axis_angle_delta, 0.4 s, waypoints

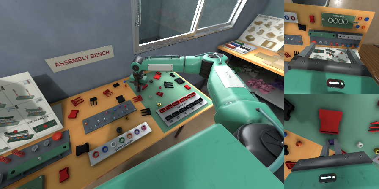R 635 -242 18, -1 0 -100, -70 -71 1, 18. L 386 401 286, -1 0 -100, 0 100 0, 110. Base. Camera 126 -33 569, 61 -28 -74, -42 -91 0

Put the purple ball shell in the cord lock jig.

right position: 0.0 0.0 1.1; gripper: 1.6
left position: 0.0 0.0 0.0
base: 0.0 0.0 0.0
